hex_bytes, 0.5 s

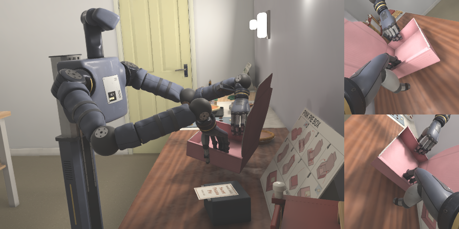R 117 398 1096, 0 100 1, 51 -1 86, 62, tips 15 11 124, 20 87 124, 4 88 124, -13 85 122, -28 84 110. L 248 370 1325, -4 100 0, 30 1 95, 54, tips 15 -11 125, 21 -81 126, 4 -79 126, -14 -82 122, -27 -88 109. Base. Camera 1298, -1 21 98, 100 7 0

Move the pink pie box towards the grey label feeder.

89D9C76A06DE80296F00080075F7F380A84D8217FF85781C8018FE7F08088AB7B365DC437CE86C8D138200F7FF8B27EC80373C7EB7FF7017F08246777C07EF77B7B9800800800
